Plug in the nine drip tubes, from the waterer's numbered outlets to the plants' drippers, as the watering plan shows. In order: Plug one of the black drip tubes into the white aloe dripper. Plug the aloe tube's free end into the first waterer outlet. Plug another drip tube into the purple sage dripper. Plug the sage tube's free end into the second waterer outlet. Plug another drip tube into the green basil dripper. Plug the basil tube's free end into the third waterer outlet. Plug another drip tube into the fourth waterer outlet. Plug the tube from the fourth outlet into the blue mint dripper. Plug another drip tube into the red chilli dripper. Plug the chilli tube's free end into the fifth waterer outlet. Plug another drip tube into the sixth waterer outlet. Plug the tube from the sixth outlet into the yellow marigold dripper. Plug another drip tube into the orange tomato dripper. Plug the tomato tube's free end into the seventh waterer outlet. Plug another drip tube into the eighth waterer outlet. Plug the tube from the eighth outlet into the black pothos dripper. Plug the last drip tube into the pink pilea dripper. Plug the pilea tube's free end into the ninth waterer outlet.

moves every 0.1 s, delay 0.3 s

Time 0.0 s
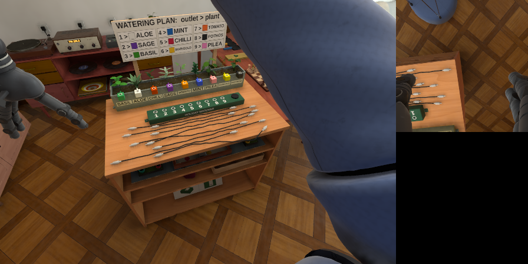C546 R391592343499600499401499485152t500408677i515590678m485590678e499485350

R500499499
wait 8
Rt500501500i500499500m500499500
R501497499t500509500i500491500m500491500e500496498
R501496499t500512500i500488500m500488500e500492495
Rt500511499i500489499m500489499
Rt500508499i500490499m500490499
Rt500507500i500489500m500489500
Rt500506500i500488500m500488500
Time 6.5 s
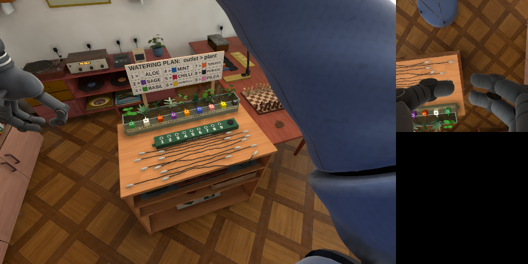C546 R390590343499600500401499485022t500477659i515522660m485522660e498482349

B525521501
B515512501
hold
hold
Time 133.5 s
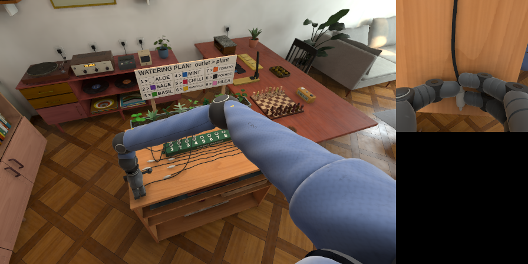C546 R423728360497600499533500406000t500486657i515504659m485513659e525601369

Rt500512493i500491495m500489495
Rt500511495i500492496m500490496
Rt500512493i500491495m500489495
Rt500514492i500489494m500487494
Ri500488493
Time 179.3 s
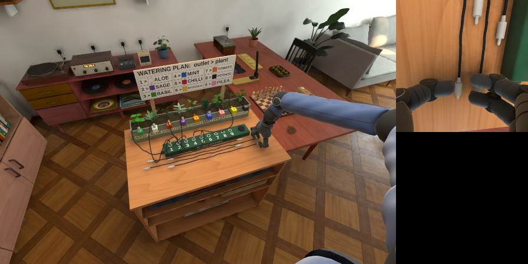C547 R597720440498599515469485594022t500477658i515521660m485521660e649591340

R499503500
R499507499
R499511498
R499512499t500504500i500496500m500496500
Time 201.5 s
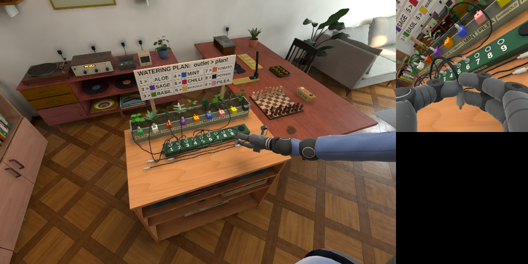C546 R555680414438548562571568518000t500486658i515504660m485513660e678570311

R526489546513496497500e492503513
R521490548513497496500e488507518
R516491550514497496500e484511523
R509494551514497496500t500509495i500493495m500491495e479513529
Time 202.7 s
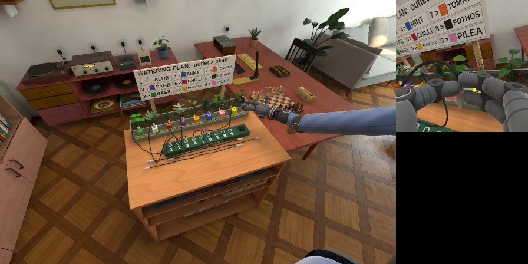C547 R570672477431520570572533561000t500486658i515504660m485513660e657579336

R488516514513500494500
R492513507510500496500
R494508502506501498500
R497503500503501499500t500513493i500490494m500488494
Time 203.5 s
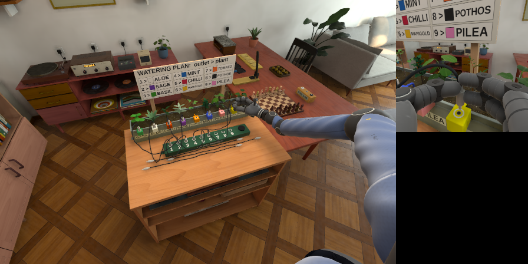C547 R563682493431509572572507569000t500486659i515504660m485512660e634599348

hold
hold
R499497499
hold
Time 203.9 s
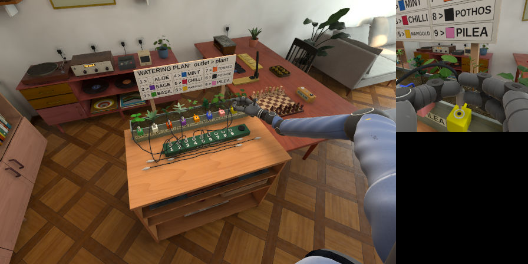C547 R562682493431509572573507568000t500486659i515504660m485513661e634599349

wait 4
R499500497
R499502496
R499503496
R498502498
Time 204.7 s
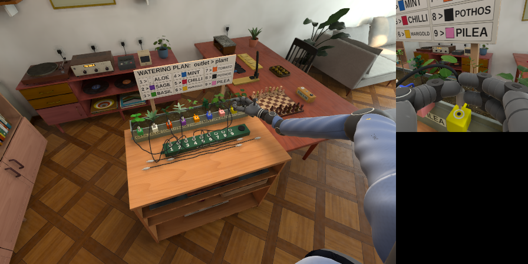C547 R562682493431509572573507568000t500486659i515504660m485513661e634599349

R499503499
R499503499
R499503498501500499500
R498502498
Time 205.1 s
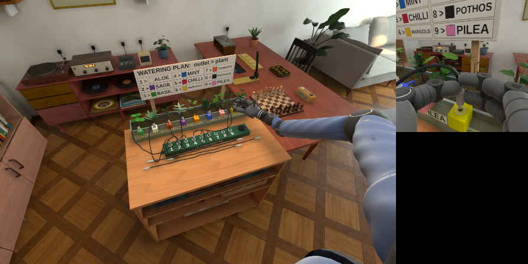C547 R562684492431509572573507568000t500486659i515504660m485513661e633600348

R499504498500500499500
R499506498500500499500t500510495i500493496m500491496
R499507498t500511494i500492495m500490495
R499507498t500513493i500491494m500488494
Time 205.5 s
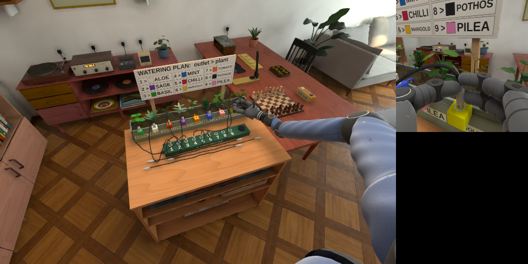C547 R562686492431509572573506568000t500486659i515504660m485512661e632602348

R499507498t500514492i500489493m500487493
R499506498t500515491i500488492m500486492
Rt500516490
Ri500488492
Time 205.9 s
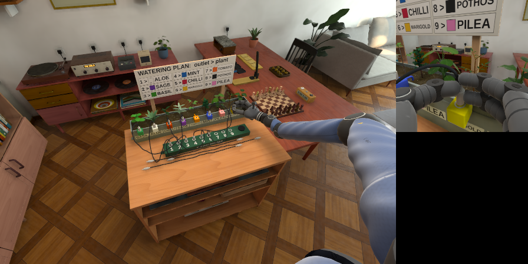C546 R562688493431509572573505568000t500486659i515504660m485512661e631604349

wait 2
R500501498t500514491i500491493m500488493
R500499497t500505496i500501497m500496496
R503498495t500495499i500514499m500506499
R506497491t500491501i500517500m500509500
R513496484496500499500t500490500i500517500m500510500
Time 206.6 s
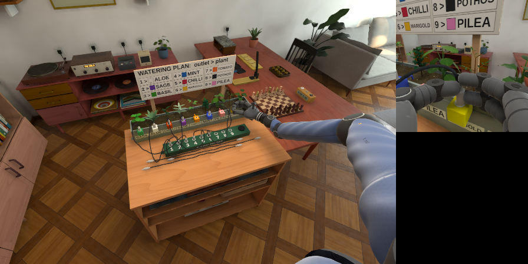C546 R562688493431509572573506568000t500486659i515503660m485512661e631604349

R518493478492501499500t500494501i500509501m500506501
R523489475487502498500t500498500i500503501m500502500
R524491471482502497500t500498500i500502500m500502500e535454488
R524490469480502496500t500490500i500510500m500510500e534451486
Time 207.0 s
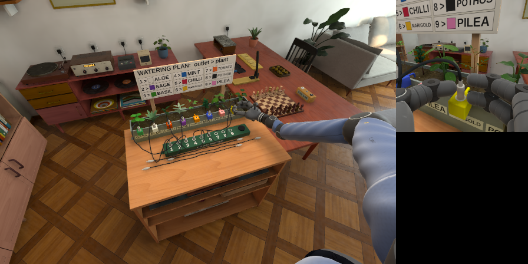C547 R565688489432511572573507568018t500479659i515519660m485520660e635601346

R522491468480503496500t500485505i500518509m500518509e530455485
R519492466480504496500t500481514i500519516m500519516
R515493464481505496500t500482517i500514514m500514514
R507493462481505496500t500488512
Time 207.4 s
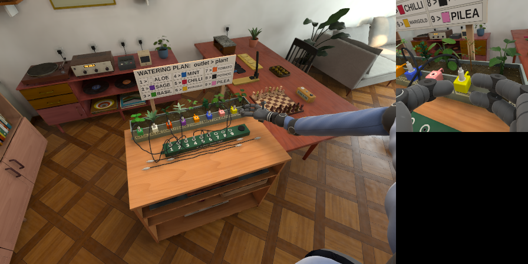C546 R575686478435529570576519562028t500474659i515525660m485524660e651582340

R500495461481505495500i500505504m500506504
R492495461481506495500t500497502
R487496462481507495500t500500499
R484497463481508494500e503486497
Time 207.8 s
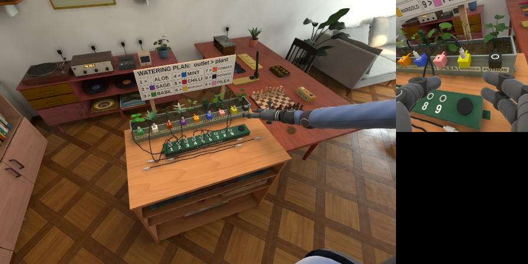C546 R581684463442550564581531549071t500451675i515545676m485544676e663566332

R483498465481508494500e499490502
R487497472482508494500
R491497481482511495500
R494497492481522504500
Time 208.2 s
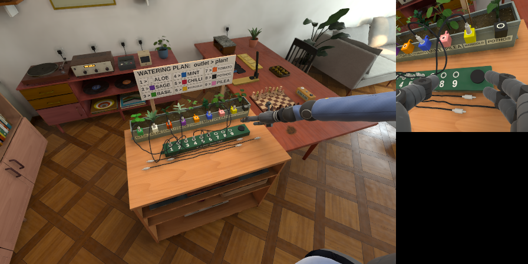C546 R578684447453570554588536531076t500450677i515548678m485549678e668557327

R496498497481535515500
R499499499481542520500
R500498499481543520500e501512498
R498498499482542520500
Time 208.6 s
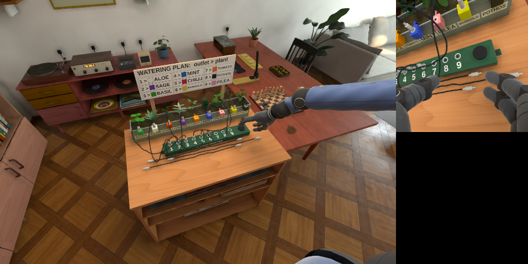C546 R574683438463583542592539503076t500450676i515548678m485549678e665553331

R498499499482542521500e501510498
R498499499482543521500
R499498500482543521500
R499499499482543520500
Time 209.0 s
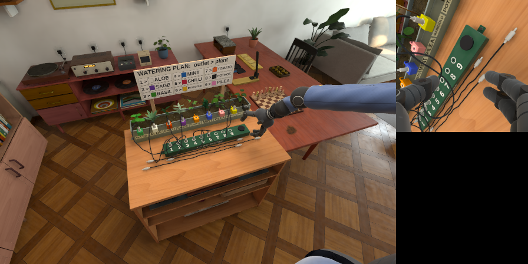C546 R574684438464584542558555440076t500450676i515548678m485549678e666558329

R500498498482542520500e501508498
R499498499482543521500
R499498499482543521500
R499499499482543521500
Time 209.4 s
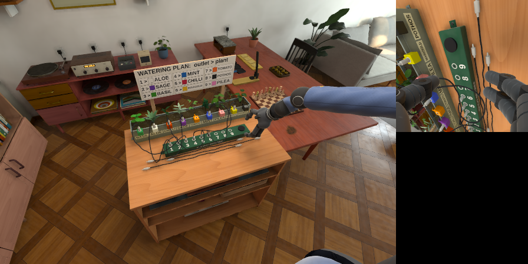C546 R574684438464584541492541409076t500450676i515548678m485549678e667563327

R499498499482542520500e501509497
R499498499482542520500
R499498499482543521500
R499499498482543521500e501508497
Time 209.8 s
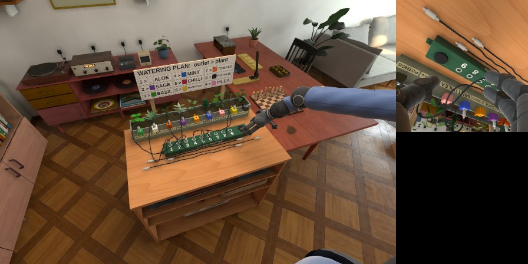C546 R574684438464584541431505428076t500450676i515548678m485549678e668567325

R499498499482543521500
R498498499482542521500
R499499499482542520500
R499498499483540519500
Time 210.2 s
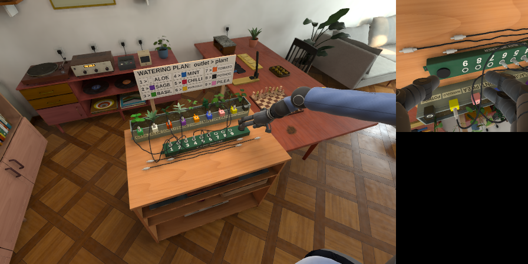C546 R574684438464584541407467486076t500450676i515548678m485549678e669570324

R499498499490525512500
R499498499496509505500
hold
hold
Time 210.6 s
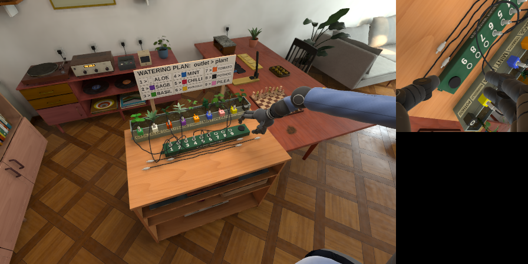C546 R574684438464584541432446550076t500450676i515548678m485549678e669574323

R494502493494505497500e490498514
R488507488488509495500
R479514481486511493500
R475523476486512492500
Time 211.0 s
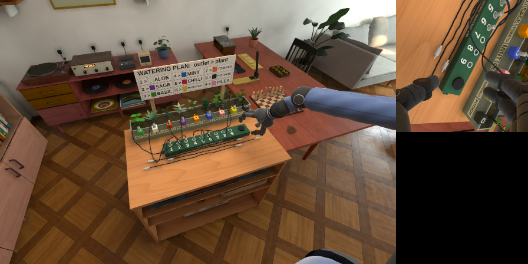C546 R574684438463583541439445557076t500450676i515548678m485549678e669575322

R478532478486512492500
R485538485486513492500e463516534
R491540492487513491500e459516535
R495537497488513491500e457517534
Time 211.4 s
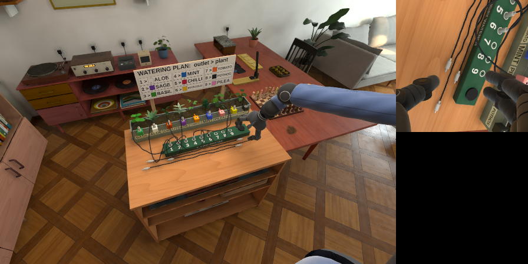C546 R567691431476592529445462574076t500450676i515548678m485549678e661576333

R497532499488513490500
R498523500489512490500
R498514500492509492500
R499508499495506494500
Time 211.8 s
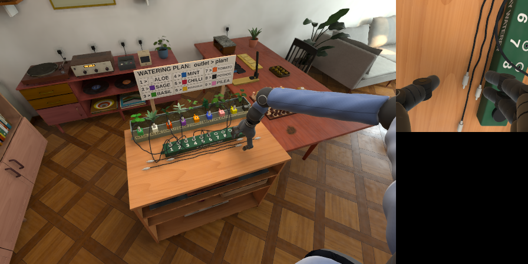C546 R563708427491599514458483589076t500450676i515548678m485549678e645583346

hold
R499499499
R499498499500500500500
hold
